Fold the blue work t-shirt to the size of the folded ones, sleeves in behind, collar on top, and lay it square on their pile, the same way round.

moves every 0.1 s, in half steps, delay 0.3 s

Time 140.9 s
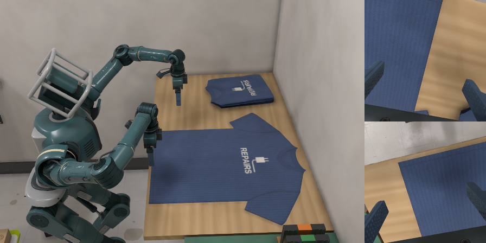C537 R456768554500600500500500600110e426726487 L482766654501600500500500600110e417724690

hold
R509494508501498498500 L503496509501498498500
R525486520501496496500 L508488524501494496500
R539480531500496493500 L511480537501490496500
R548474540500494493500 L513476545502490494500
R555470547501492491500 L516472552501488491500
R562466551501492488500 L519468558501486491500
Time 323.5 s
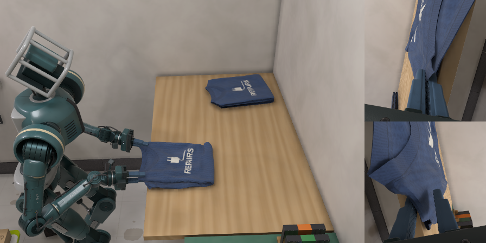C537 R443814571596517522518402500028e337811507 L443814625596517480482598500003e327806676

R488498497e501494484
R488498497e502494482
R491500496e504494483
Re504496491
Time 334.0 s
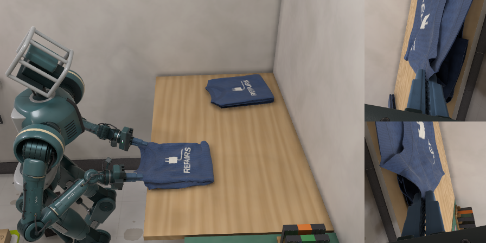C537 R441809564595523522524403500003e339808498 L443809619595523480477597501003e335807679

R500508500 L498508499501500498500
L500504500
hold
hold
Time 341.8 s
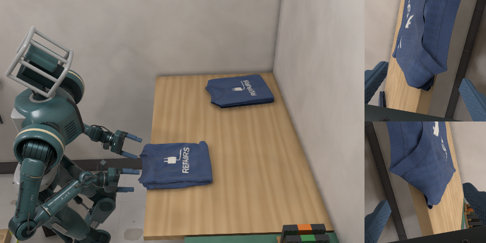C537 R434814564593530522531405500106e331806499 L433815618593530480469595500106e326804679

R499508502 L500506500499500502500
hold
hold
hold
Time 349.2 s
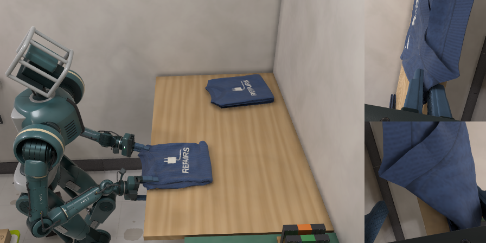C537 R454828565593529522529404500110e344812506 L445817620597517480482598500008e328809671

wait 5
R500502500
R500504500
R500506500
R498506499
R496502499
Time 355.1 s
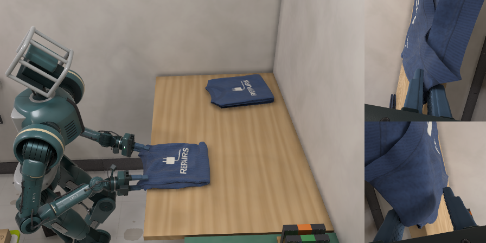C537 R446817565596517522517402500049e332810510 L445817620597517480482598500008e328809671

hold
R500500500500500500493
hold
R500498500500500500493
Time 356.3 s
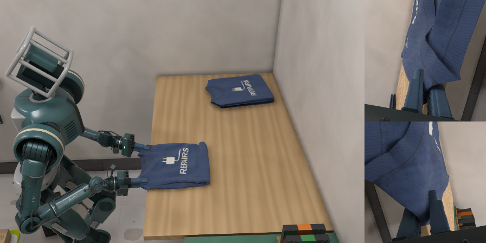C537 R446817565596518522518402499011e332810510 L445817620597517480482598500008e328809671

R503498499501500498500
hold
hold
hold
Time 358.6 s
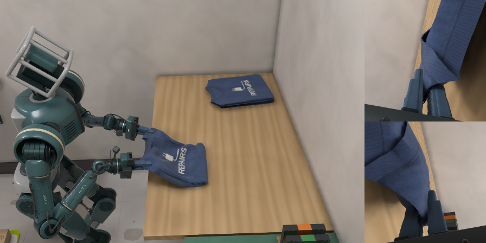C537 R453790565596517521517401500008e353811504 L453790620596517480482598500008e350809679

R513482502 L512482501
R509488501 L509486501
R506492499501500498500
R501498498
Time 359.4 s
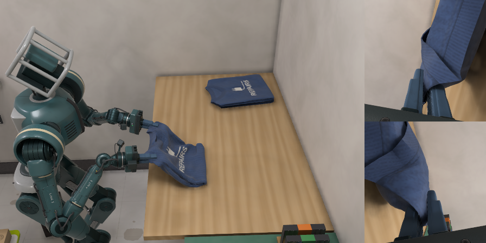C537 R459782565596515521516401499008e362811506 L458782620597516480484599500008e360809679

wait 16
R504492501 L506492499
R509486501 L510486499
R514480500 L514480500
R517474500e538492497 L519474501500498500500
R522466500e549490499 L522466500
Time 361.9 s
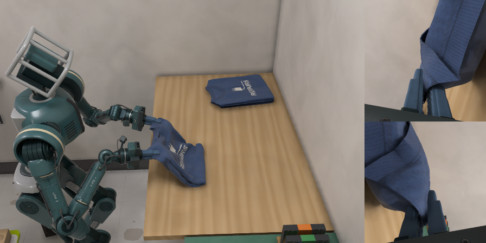C537 R463776566597515521516401499008e371810506 L462776620597516481484599500008e368808678

R539452500500498500500 L539452500500496500500e564478483
R540454501501498503500 L540454501502498501500e564472488
R542456499 L543456500502498501500e557472483
R542454499 L543456500501496503500e555470479
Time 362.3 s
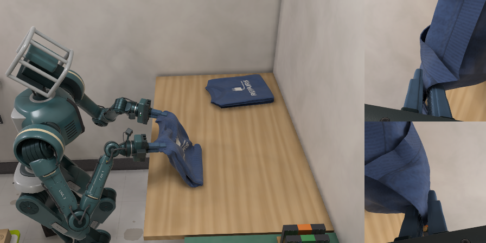C537 R471766565596516521517401500008e383807509 L470766620597517483483599500008e381805674

R542460499500500500500 L540458501501496503500e551470481
R539464500499500502500 L539462500502496501500e546472482
R536468500 L536468500502496501500e539474485
R532470500502500501500 L532472500
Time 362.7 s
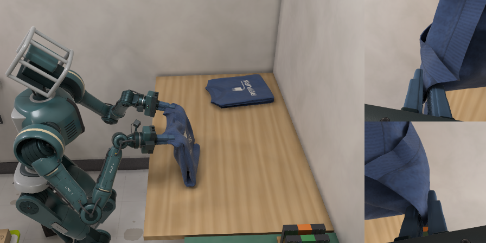C537 R480756565596518522519402500008e396800512 L479756620597519485481598500008e394799671

R527476499 L526476501499498502500
R519484501500500500500 L519482501
R513488502 L514488500500498500500
R507494500 L507494500
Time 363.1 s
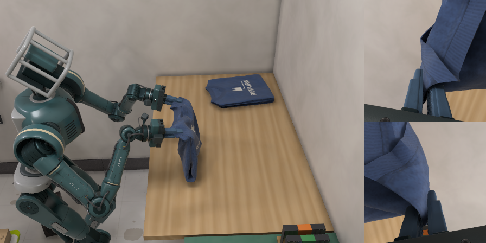C537 R488748565596520522520402499008e405794515 L488749620597520488480598501008e403793667

R503498499500500500500
hold
hold
hold
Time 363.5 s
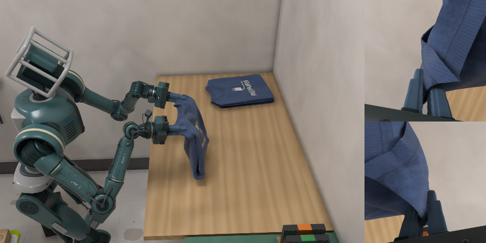C537 R491746566596520522521402499008e407792516 L491746620597521489479598500008e406790665

hold
hold
R498494499 L500494500
R498482499e502478497 L500482500e501480503
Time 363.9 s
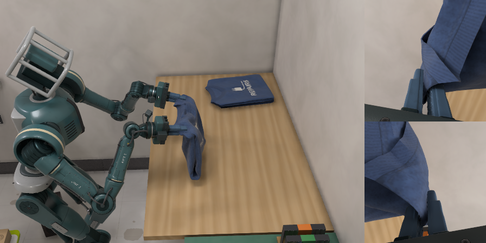C537 R491746565596520522521402499008e408792516 L491746620597521489479598500008e406791665

R500464500e501462496 L500466500e501464503
R500452500e503454499 L500452500e503454499
R499450502e505454503 L500450500e505454496
R500452500e505454503 L500452500e504456498
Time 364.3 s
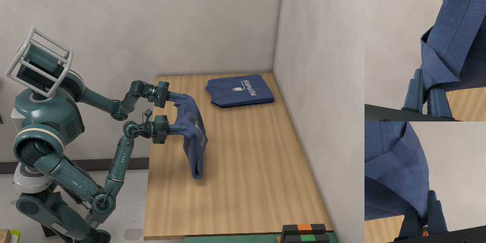C537 R491744565595520522521402499008e408790516 L491744620597521489479598500008e407789665

R500462500e500460500 L500460500e500460500
R500460500e500460500 L500460500e500460500
R498462499e500462500 L499462502e499462502
R500464500e498464499 L499464502e497464501
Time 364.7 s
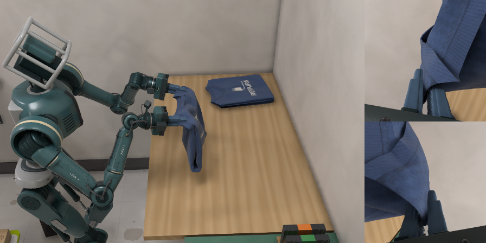C537 R491733566596520522521402499008e409780516 L491734620597521489479598500008e407779665

R500474500e492468497 L500474500e493468503
Re492484497 Le493482503
hold
hold
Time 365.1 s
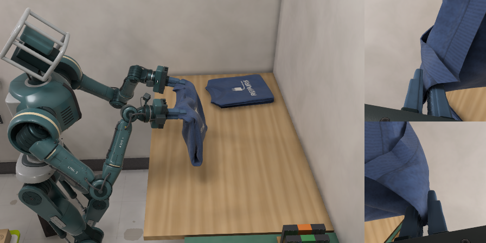C537 R491725565596520522521402499008e409771516 L491725620597521489479598500008e407770665

hold
hold
hold
L500498500
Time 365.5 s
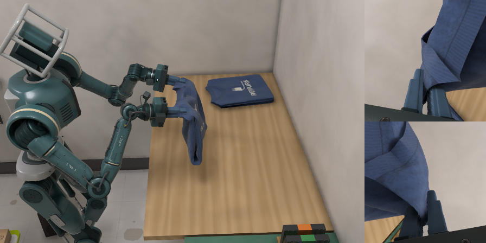C537 R491724565596520522521402500008e408770515 L491724620597521489479598500008e406768666

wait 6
B502502501
B504505502
B507509503
B511512504
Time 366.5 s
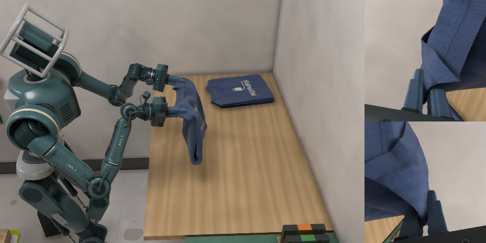C537 R491724566596520522521402499008e408769515 L491724620597521489479598500008e406768666

B514516505
B517519507
B519523508
B522526509
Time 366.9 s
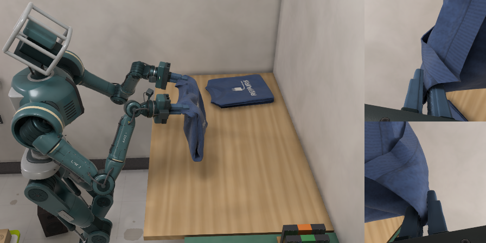C537 R495723571595520523521402500008e411769519 L494724626597521490479598500008e409768670

B524528509
B526530510
B527533512
B529535512
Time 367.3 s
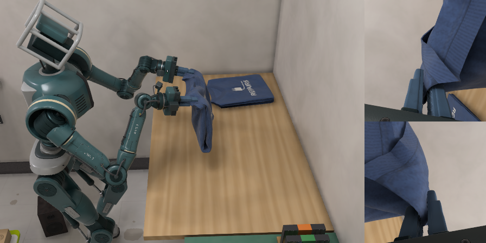C537 R504723586595520525521402500008e421769531 L502724641598521492479598499008e415768681

B530536512
B532537513
B532538514
B532539513
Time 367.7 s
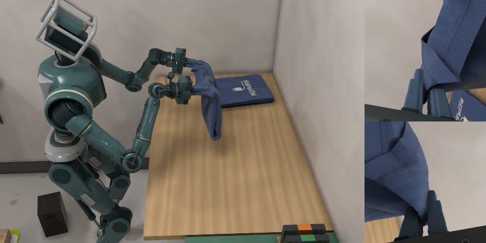C537 R516723607594520528521402501008e435769548 L512724661598521496479598498008e424768698

B532539513
B532538513
B532537513
B531536512
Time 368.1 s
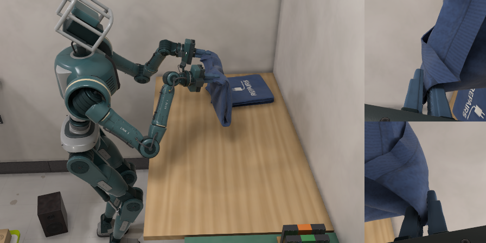C537 R529724631593520532521402502008e450769569 L523724685598521500479598498008e433768719

B529535512
B527533512
B526531511
B524528510
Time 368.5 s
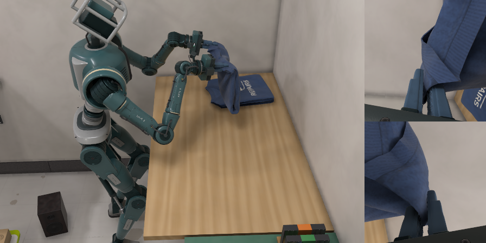C537 R541724655591520536521402502008e464769590 L533724709598521504479598497008e441768739

B522526509
B519523508
B517520507
B514516505
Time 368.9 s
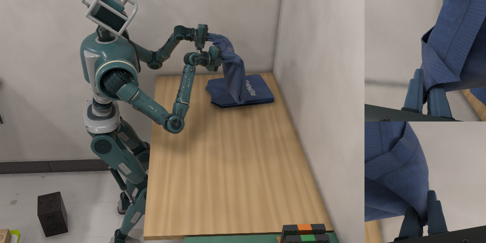C537 R550724675590520539521402503008e476769609 L540724729598521507479598496008e448768757

B511512504
B507508503
B504505502
hold
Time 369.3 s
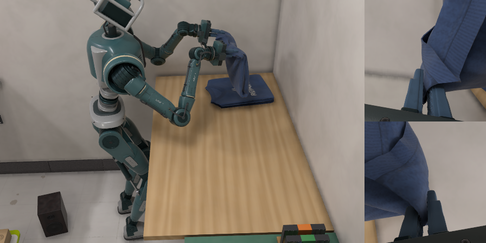C537 R555724688589520540521402504008e483769621 L544724741597521509479598496008e451768768

hold
hold
hold
hold
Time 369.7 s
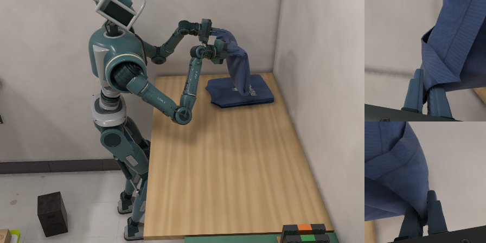C537 R556724691589520541521402504008e485769624 L544724744597521509479598496008e452768771

hold
hold
hold
hold
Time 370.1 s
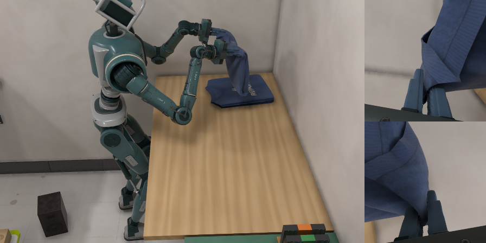C537 R556724690589520541521402504008e485770624 L544724744597521509480598496008e452768771

hold
hold
hold
hold
hold
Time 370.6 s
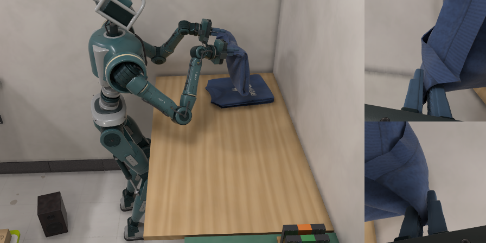C537 R556724690589520541521402504008e485770624 L544724744597521509480598496008e452768771

hold
R502500501 L502500501
R505502503 L505502503
R512504508 L512504508
R517506511 L517506511
R520508513 L522508515
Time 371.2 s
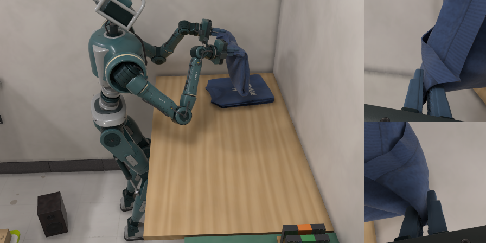C537 R556724691589520541520402504008e485769624 L545724744597521509479598496008e452768771

R526510515 L528510516
R531512518499502497500 L533512520501500498500
R536514522 L538512523
R538516526 L541514525e504492508
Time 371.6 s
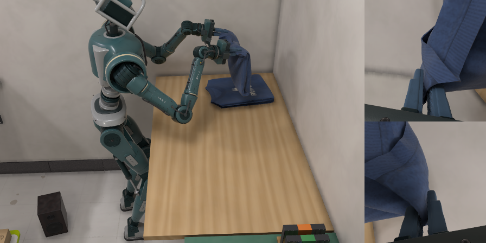C537 R560725693589520541521402504008e485769626 L549726746597521509479598496008e452768772

R541516525 L543516526499500497500e504490508
R544518527501502498500 L546518529e507490504
R546518529 L548518530e509488501
R546518531 L549518531501498498500e512486501
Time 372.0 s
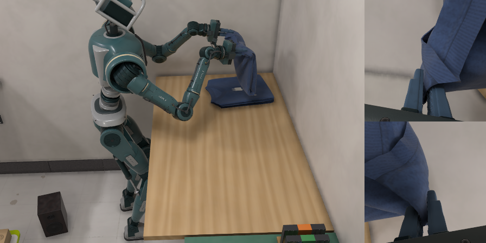C537 R568729698590519540520402504008e486768630 L557729752598520509480598496008e453767772

R546518529499500497500 L549518531
R546520529 L549518531
R546518529499502497500e514478526 L549516531
R543516529 L546516529
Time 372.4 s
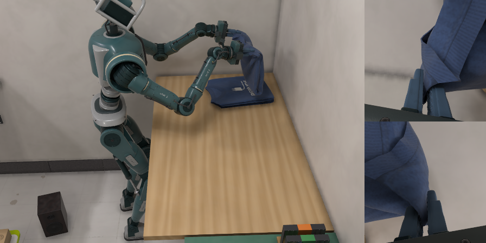C537 R579733705590519539519402503008e488765636 L568733758598519510481598496008e455764773

R541516528 L543516526499500497500
R539516524 L541516525
R536514522 L536514525
R533512520499502497500 L534512521
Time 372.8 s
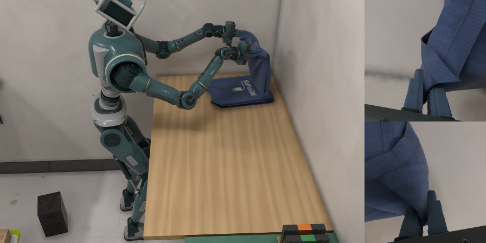C537 R589737712591518538518402503008e490761642 L579737765598519510481598496008e458760773

R527510518 L529510517501500498500
R522508515 L523508516
R518506510 L517506511
R512504508 L512502508
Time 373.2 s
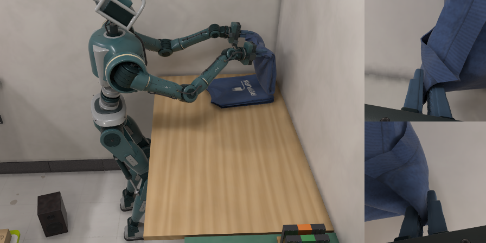C537 R597740716591517538517402503008e492755649 L587740770598518510482598496008e462756771

R507504504 L508502506
hold
hold
R500498500
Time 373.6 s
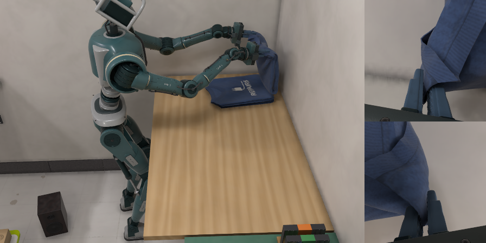C537 R600741719591517538517402503008e493752652 L591741772598517510483598497008e464753770

hold
hold
hold
L498500499
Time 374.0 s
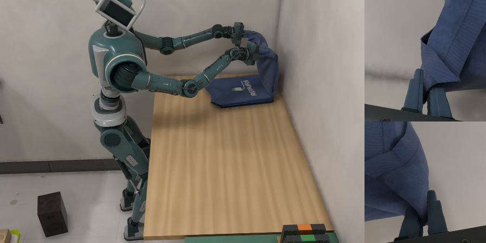C537 R600742719591517538517402503008e493751653 L591741772598517510483598497008e465753770

hold
hold
hold
hold
hold
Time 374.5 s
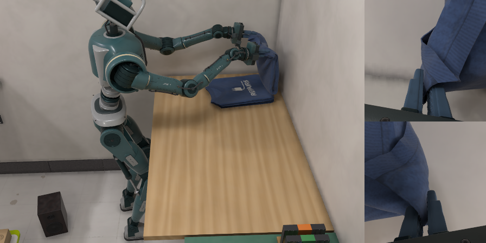C537 R600742719591517538517402503008e493751653 L591742772598517510483598497008e465753770

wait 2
R498504499 L496502499
R494510498 L489506498
R492514497 L485510497e487514508
R489516498 L482512498e484516509
R485520497 L478516497e483522508
R481522497 L475518495e478528507
R476522496 L470520494e476530508
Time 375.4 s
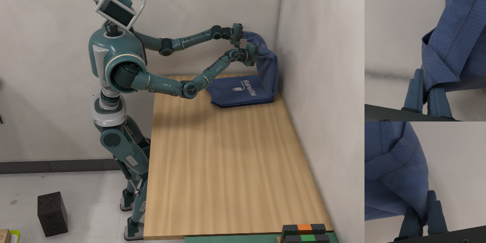C537 R599744718591517538517402503008e492753652 L589743772598517510483598497008e463755771

R470520494 L467518495
R464520493e482534480 L461520493
R460520492e480534479 L460520492
R458522494e475538483 L457524493
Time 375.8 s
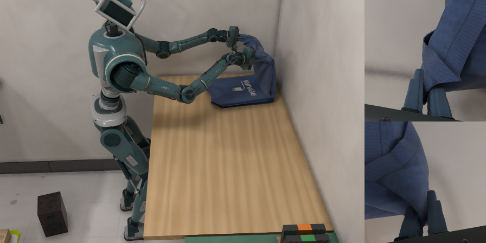C537 R595748718591517538517402503008e489759651 L583747771598517510483598497008e458761773

R457524493e471538485 L457526493
R458526494500502500500e471536485 L457528493
R460530492e470534487 L457530493
R461534493 L458534494
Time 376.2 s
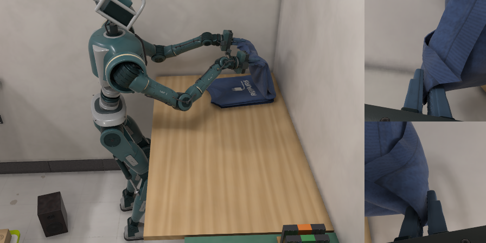C537 R587753716591517538517402503008e484767646 L574752769598517510483598497008e451768774

R464534493500500500500 L461534493499500502500
R464536493499500502500 L461536493
R466534494 L462536491501500503500
R467534495499500502500 L466534494501500503500
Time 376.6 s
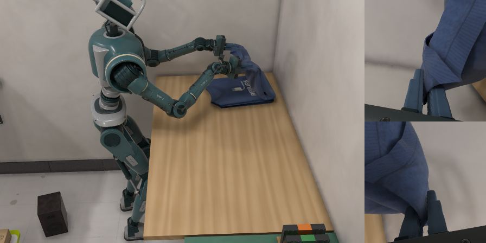C537 R578760715591517537517402503008e478775643 L565758768598517510483598497008e442775775

R467534495501500503500 L467534495e464516503
R470530494501500503500 L469534496499500502500
R473530497499500504500 L472532495499500504500
R476528496 L475528495499500504500
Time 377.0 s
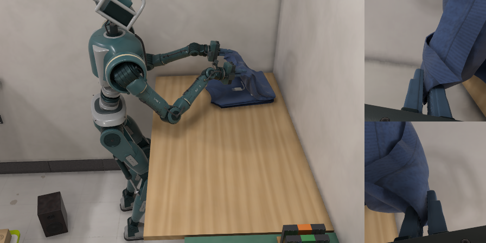C537 R570768713591519537519402504008e471781641 L557766766598519510481598497008e433780774

R479524495499500502500e485510490 L479526495499500504500
R483520496499500502500 L482522498
R487518498499500502500 L485518497499500502500
R488516499501500503500 L488514497499500502500
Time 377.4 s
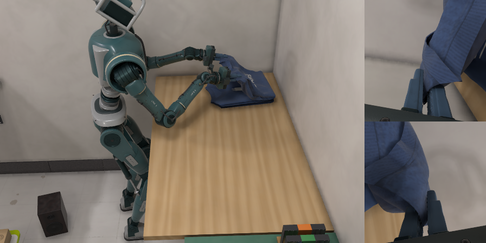C537 R564774712590521537521402504008e465784639 L550773765597522510479598496008e426783774

R491510499501500503500 L491512499
R496504499 L496506499
R498502499
hold
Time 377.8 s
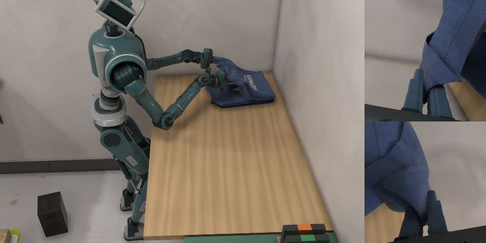C537 R561778712590523537523403504008e462786638 L547777764597523510477597496008e423785773

hold
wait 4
R497504501 L496504499501500503500
R493508500499500502500 L491508499
R486512500498500503500 L486514500501500503500
